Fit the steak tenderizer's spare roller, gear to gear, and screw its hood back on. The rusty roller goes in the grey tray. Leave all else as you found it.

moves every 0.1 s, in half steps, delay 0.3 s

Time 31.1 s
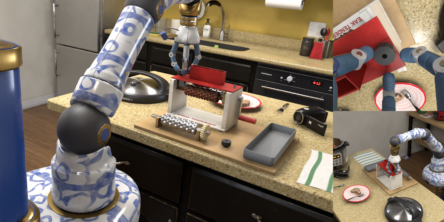C519 R522562549500600501504499600036t500473647i523514647m479513646e487506474

R462500525t500499501i498494499
R478500548i499498500
R507500550i500499500m509503499
R534502535m510500499
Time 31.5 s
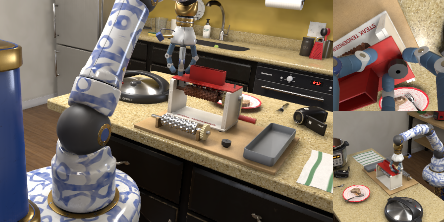C519 R515561544500600501504499600039t500475647i522514647m471511647e483502470

R548500501m504500500
R547502476t500507498m501500500
R519502460t500509497m499501500
R486498452t500503499
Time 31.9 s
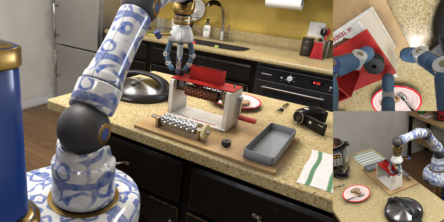C519 R517561552500600500504500600040t500466649i522513647m478512646e487509477

R462498467t500500499
R452500492t500499500i497493498
R462500528i498495498
R480500549i500498499
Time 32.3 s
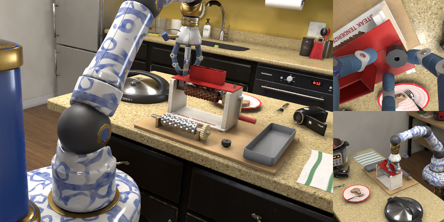C519 R519561544500600501504499600039t500475646i525520648m478513647e485502469

R507500550m508500499
R535500530i500500501m508499499
R549500499i500501501m503500500
R547504476m501501500
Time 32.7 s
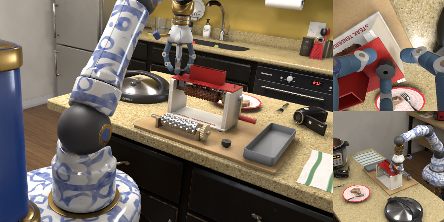C519 R514561550500600500504500600037t500474646i522512646m474514647e485506476

R518504459t500508499
R486498452t500503500m499500500
R462496467t500501500i499496499
R454498493t500499500i496493498
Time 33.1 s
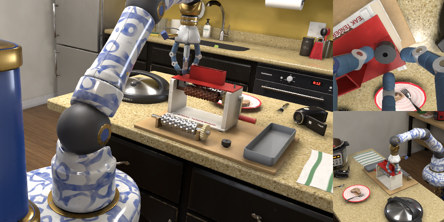C519 R522561549500600500504500600036t500473646i523514647m478513647e488506474

R462500528
R480500549i499499500
R507502550m508500498
R532502531m508499498
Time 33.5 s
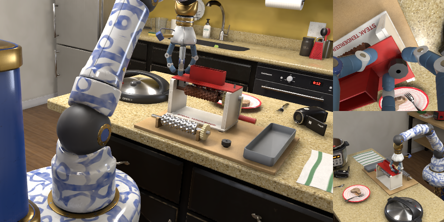C519 R515561544500600501504499600038t500475647i523513647m472511648e483502470

R529500496m502500499
R515502474m500501500
R501502477t500508498
Rt500503499
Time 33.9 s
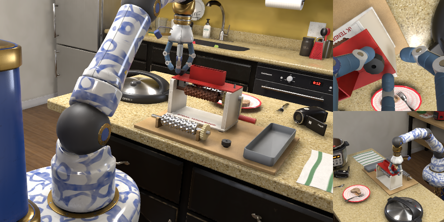C519 R517561552500600500504500600040t500467648i522513647m478513646e486508477

Rt500501500
R500500500t500499500
Rt500502501i497499500m501499501
Rt500504500i495498500m503498500
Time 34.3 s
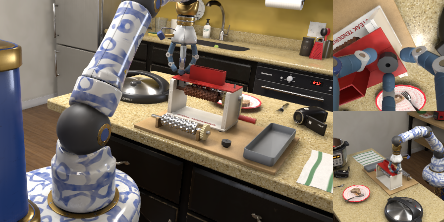C519 R518561548500600501504499600035t500475646i522512647m478513646e486505473

Rt500505500m504498500
Rt500506500i495497500m505497500
Rt500505500i495497500
Rt500499500i495497500m504497500
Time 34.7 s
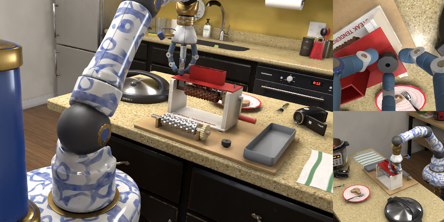C519 R518561548500600501504499600029t500478647i519511647m480512647e486505473

Rt500502499i498499499m501499499
Rt500507497i493495496m507496496
Rt500513495i487492493m513493493
Rt500515493i483490490m517491491
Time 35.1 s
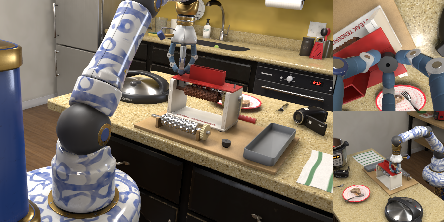C519 R518561548500600501504499600024t500479647i516509648m482510647e486505473

R500498500t500512495i486492492m514492493
R500494500t500510496i489494494m511493495
R500490500
R500488500
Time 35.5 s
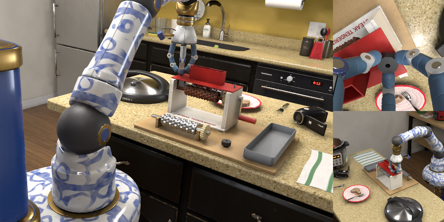C519 R518561548500600500504500600021t500481646i515509646m483510646e486505473

R502488501
R502488501
hold
hold
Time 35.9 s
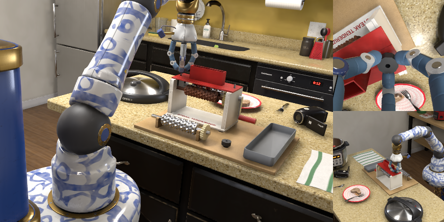C519 R518559548500600501504499600021t500481647i515509646m483510646e486505473

R498496499
R500474493500498500500
R499448483500494500500
R501440452500490500500
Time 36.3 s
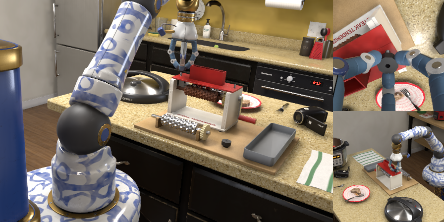C519 R518558548500600500504500600021t500481647i515509646m483510646e486505474

R503446423500486500500
R509464400500486500500
R515484395497486501500t500511495i488493493m514492493
R523502393497484501500t500512494i486492492m515491492
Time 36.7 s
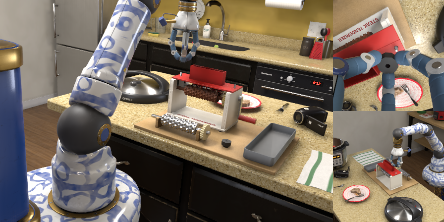C519 R518547539500600501496499600021t500481647i515509646m483510646e484499466

R532514394497484501500t500513494i485491491m517490491
R542526401497486501500
R550534411499486502500
R559544422500484500500
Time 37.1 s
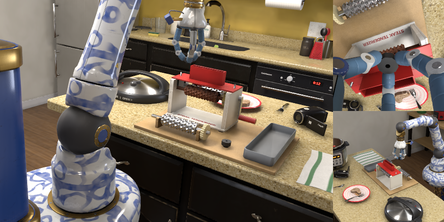C519 R523546516500600501485499599021t500482646i515509646m483510646e479490447

R564552432498484499500
R569562447498486499500
R573570459498486499500
R573576474498486499500
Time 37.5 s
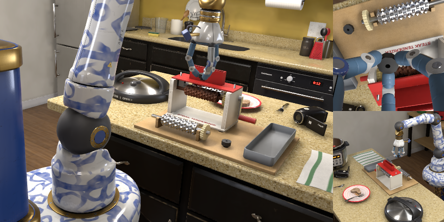C519 R535555499500600501474499597021t500482646i515509646m483510646e478488440

R569580486498484499500
R563588496498484499500
R554592502501486498500
R537582506501488498500
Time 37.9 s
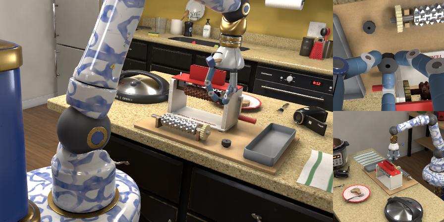C519 R550572493499600500464499593021t500482646i515509646m483510646e487491444

R524570504501490498500
R511552505
R505538503500496500500
R502526501t500511495i488493493m515492492
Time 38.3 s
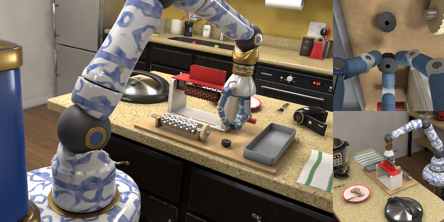C519 R559589493499600500455499589021t500482646i515509646m483510646e497497450

R502520501t500509496i490494495m512493494
R500510500
hold
Ri488493494m513492493
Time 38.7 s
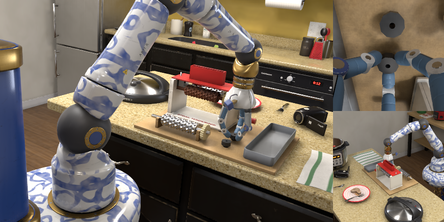C519 R560596493499600500454499589021t500482646i515509646m483510646e499498451

Ri489494495m512493494
Rt500507497i492495496m509494495
Rt500502499i497498499m503498499
Rt500499500i501500500m499500500
Rt500499500i501501500m499501500
Rt500498500i501501500m498501500
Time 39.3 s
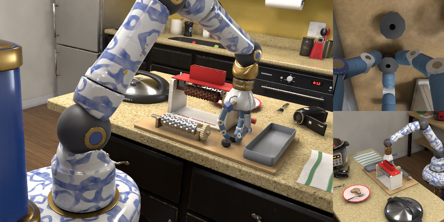C519 R560596493499600500454499589022t500481646i516509646m483510646e499498451

Rt500498500i502501500m498501500
Rt500495500i505503500m496502500
hold
hold
hold
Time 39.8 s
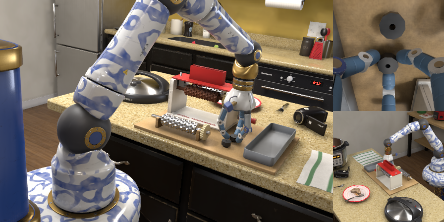C519 R560596493499600500454499589029t500478647i519511647m480512646e499498451

Rt500499500
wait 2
R496466499500508500500t500495500i505503500m495502500
R491432499500516500500t500489500i510505500m491505500
R484414502500526500500t500485500i514508500m487508500
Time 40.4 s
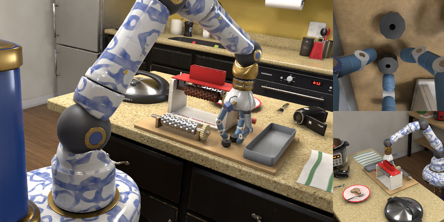C519 R560596493499600500454499589036t500474647i522513647m478513646e499498451

R479414506500534500500t500484500i515508500m485509500
R472416510500536500500t500489500
R466420516500536500500i506504500
R463424526500536500500
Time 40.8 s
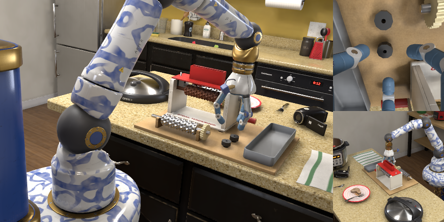C519 R557580494500600501471499596064t500459647i535520647m466520647e493494448

R461428537499536502500
R460434546499538502500
R463442555500538500500
R468448563502536501500
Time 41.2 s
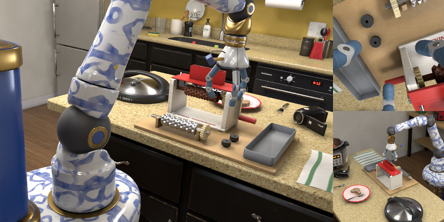C519 R549563499500600501497499600077t500454647i540523647m459524647e486492447

R472452570502536501500
R478458577500536500500
R482468582500536500500
R488478586500536500500
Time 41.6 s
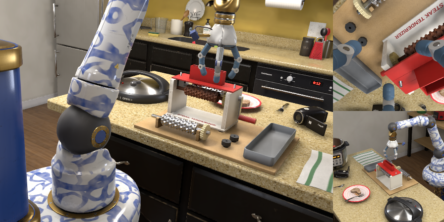C519 R541550514500600500528499596077t500454647i540524647m459524646e486493452

R493490582502534501500
R496508567502524501500
R499520545500512500500
R502516523
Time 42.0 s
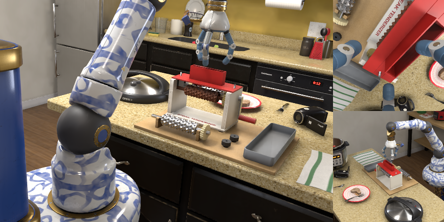C519 R538546529500600500549500587078t500454647i540524647m459524646e491502466

hold
R501500498503500499500
hold
hold
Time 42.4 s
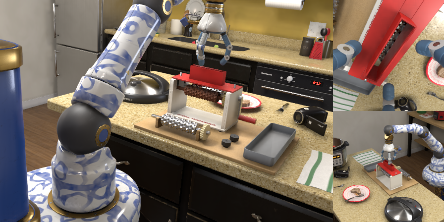C519 R538549535500600499554501584078t500454647i540524647m459524646e493507472

R503520499
R506536499
R503538499499498502500
R502532501
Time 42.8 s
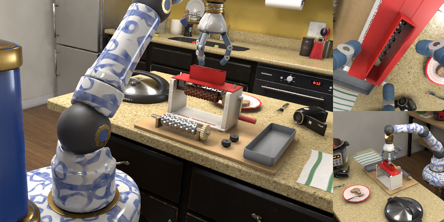C519 R539550535500600500554500584078t500454647i540524647m459524646e492505471

R500526500500500500500
R501518498
R499510497
hold
